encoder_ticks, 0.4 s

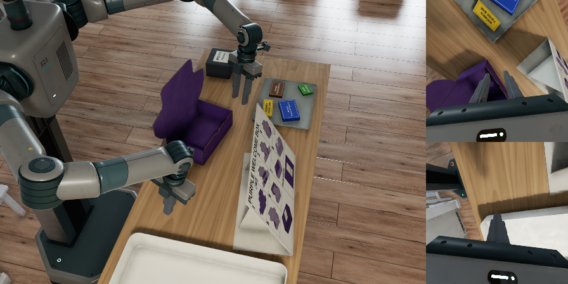R joints 101 44 -114 94 -75 82 -24, 592 -301 172, -21 -2 -98, 92 -34 -19, 0. L joints 94 35 -103 77 106 -79 -85, 694 234 178, -9 -15 -99, 83 -55 0, 40. Torso joints 833. Base. Camera 984 -1036 1345, -21 65 -73, 96 26 -4
3198,2545,753,3115,1198,2985,1772,0,3122,2452,872,2921,3253,1150,1079,40,833,0,0,2048

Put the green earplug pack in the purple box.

3199,2541,753,3116,1199,2985,1776,1,3121,2455,873,2920,3253,1150,1075,40,833,-1,39,2027
